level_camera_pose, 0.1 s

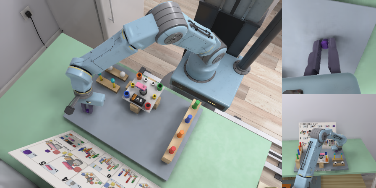R -217 811 294, -8 92 -38, -98 -2 18, 15. Camera 852, 1 91 41, 100 -1 0
R446703324492592462402498518015

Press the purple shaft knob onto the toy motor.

R446701324492592462402498518000
